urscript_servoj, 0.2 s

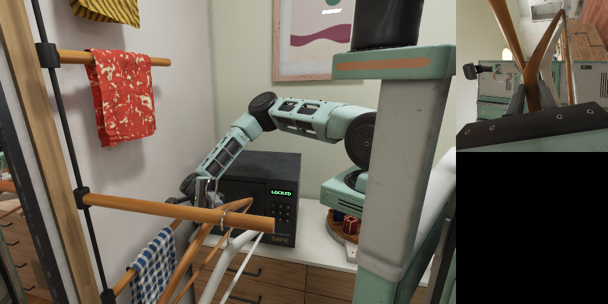R joints 15 84 54 103 16 83 129, 446 153 102, -92 35 18, -10 25 -96, 29. Torso joints 939. Camera 66 432 388, 73 -61 -30, -65 -76 -4
servoj([0.2698, 1.4737, 0.9375, 1.7997, 0.2821, 1.4421, 2.2532])
rq_move(189)
set_torso([0.939])

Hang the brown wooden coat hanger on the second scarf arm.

servoj([0.2429, 1.4784, 0.9498, 1.7991, 0.2975, 1.4156, 2.2573])
rq_move(204)
